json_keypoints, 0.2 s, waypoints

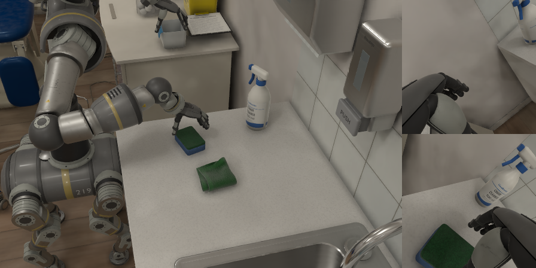R 450 -425 67, 0 -1 -100, 97 25 0, 81, tips 13 -10 103, 17 85 105, 3 88 105, -10 89 103, -23 85 87. L 465 -77 228, 0 0 -100, -100 0 0, 81, tips 13 10 103, 18 -89 104, 3 -89 105, -11 -90 102, -24 -88 86. Camera 235 -1437 917, 18 74 -65, 97 -24 1
{"right": {"points": [449.8, -423.6, 186.7, 400.9, -437.1, 66.8, 498.3, -412.1, 66.5], "thumb": [13.0, -9.9, 103.4], "index": [17.4, 85.2, 105.5], "middle": [3.3, 88.4, 105.5], "ring": [-10.4, 88.8, 102.5], "little": [-22.9, 84.8, 87.4]}, "left": {"points": [465.4, -77.1, 347.9, 414.7, -77.4, 228.0, 515.3, -77.4, 227.7], "thumb": [12.6, 10.3, 103.3], "index": [17.7, -89.0, 104.3], "middle": [3.3, -89.5, 105.3], "ring": [-10.6, -90.1, 102.1], "little": [-23.6, -87.9, 85.7]}}

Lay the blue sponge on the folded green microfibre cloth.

{"right": {"points": [449.8, -423.6, 184.1, 400.7, -437.2, 64.4, 498.0, -411.7, 63.9], "index": [17.6, 88.1, 104.4], "middle": [3.3, 88.5, 105.4], "ring": [-10.3, 89.0, 102.4], "little": [-23.6, 86.5, 86.4]}, "left": {"points": [465.3, -77.1, 347.9, 414.6, -77.4, 228.1, 515.2, -77.5, 227.8]}}
